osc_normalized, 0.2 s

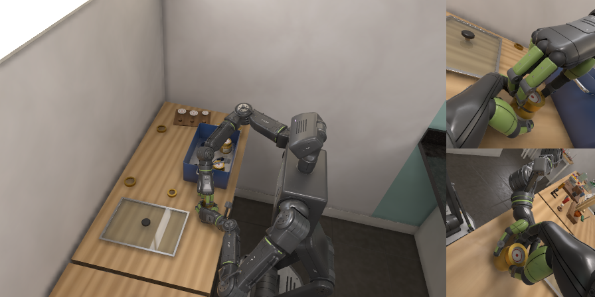R 394 -39 78, 0 -1 -100, -31 95 -1, 39, tips 15 20 124, 23 75 125, 6 74 125, -10 43 56, -22 42 51. L 395 -39 34, 19 -88 -44, -98 -21 0, 44, tips 15 -15 124, 24 -72 126, 6 -74 125, -10 -42 56, -22 -41 51. Base. Camera 223 968 1348, 9 -73 -68, -97 -21 9

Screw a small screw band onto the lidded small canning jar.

[0.001, -0.003, -0.001, 0.008, -0.006, -0.379, 0.49, 0.000, 0.000, 0.000, 0.000, 0.000, 0.000, 0.000, 0.000, 0.000, 0.000, 0.000, 0.000, 0.000, 0.000, 0.000, 0.000, 0.000, 0.000, 0.000, 0.000, 0.000, 0.40, 0.000, 0.000, 0.000, 0.000, 0.000, 0.000, 0.000, 0.000, 0.000, 0.000, 0.000, 0.000, 0.000, 0.000, 0.000, 0.000, 0.000, 0.000]
